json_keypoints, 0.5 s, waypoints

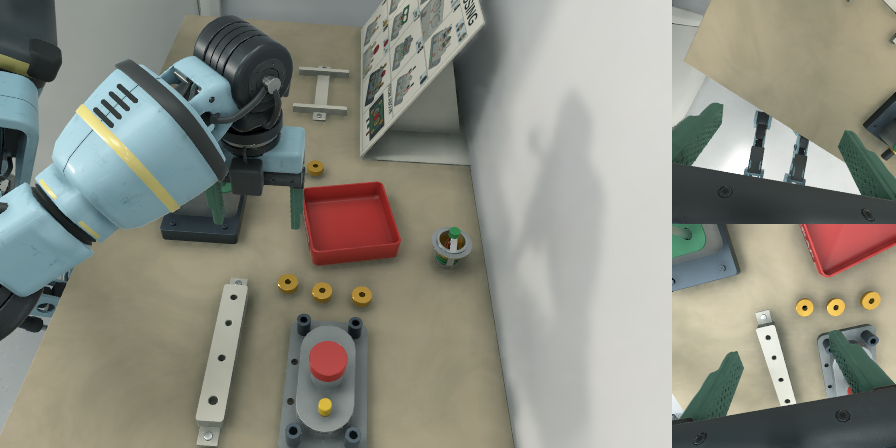R 429 -478 149, 1 0 -100, 92 -38 1, 82. L 471 82 234, 0 0 -100, 0 -100 0, 110. Base. Camera 338 -941 661, 26 61 -75, 94 -33 5
{"right": {"points": [427.5, -477.5, 268.5, 381.5, -458.4, 148.0, 475.7, -497.3, 149.0]}, "left": {"points": [471.0, 81.6, 353.5, 471.1, 16.6, 233.5, 471.1, 146.6, 233.5]}, "base": [0.0, 0.0, 0.000]}

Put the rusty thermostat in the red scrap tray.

{"right": {"points": [390.9, -293.2, 270.1, 344.7, -273.7, 149.7, 438.9, -312.6, 150.5]}, "left": {"points": [471.1, 82.0, 353.5, 471.2, 16.8, 233.6, 471.2, 146.8, 233.5]}, "base": [0.0, -0.1, 0.000]}
